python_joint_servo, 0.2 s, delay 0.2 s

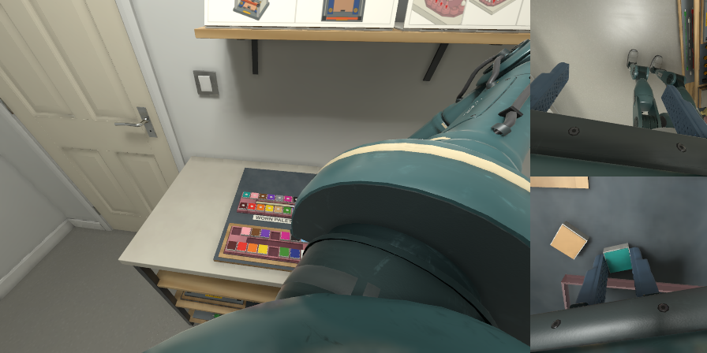R joints 38 114 -103 114 -96 25 -44, 111 -536 32, 1 0 -100, 71 -71 0, 27. L joints -5 120 15 118 121 -83 32, 347 350 357, 0 0 -100, 0 -100 0, 110. Torso joints 494. Base. Head -52 41. Camera 81 -66 590, 47 -59 -66, -78 -62 0
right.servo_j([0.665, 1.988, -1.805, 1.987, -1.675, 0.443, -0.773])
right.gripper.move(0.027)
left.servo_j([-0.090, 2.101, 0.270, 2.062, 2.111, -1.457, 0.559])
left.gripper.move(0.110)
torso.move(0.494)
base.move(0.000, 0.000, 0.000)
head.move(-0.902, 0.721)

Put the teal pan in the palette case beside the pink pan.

right.servo_j([0.673, 2.027, -1.782, 2.019, -1.656, 0.474, -0.792])
right.gripper.move(0.000)
left.servo_j([-0.088, 2.100, 0.268, 2.062, 2.109, -1.457, 0.559])
